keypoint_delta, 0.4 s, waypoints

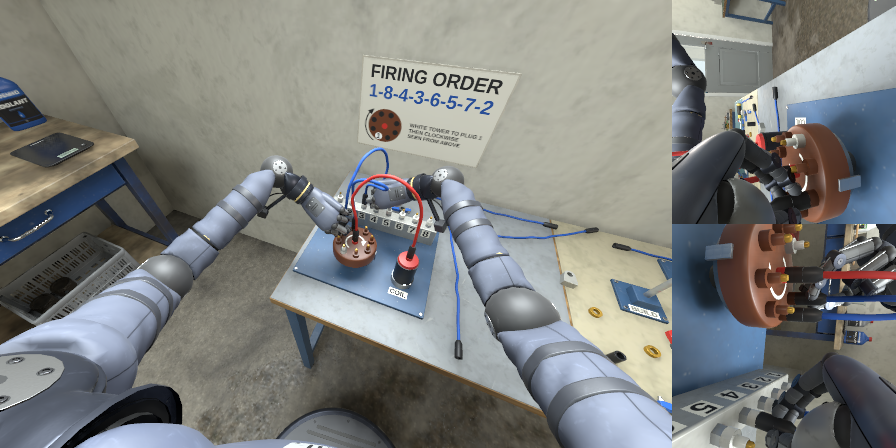R 125 519 567, -15 70 70, -97 5 -26, 8, tips 15 32 124, 19 57 125, 5 55 125, -10 43 56, -22 42 51. L 17 511 458, 57 75 35, -49 -3 87, 8, tips 13 -32 124, 24 -53 126, 6 -55 126, -10 -43 56, -22 -41 51. Base. Camera 639, 0 74 68, 100 0 0

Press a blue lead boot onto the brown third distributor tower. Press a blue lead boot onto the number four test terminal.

R497505500495501499511500503t506541479i501481491m500480488r500500500l500500500 L502506499502500496494500509t508457478i494522489m498522487r500500500l500500500 B500500500
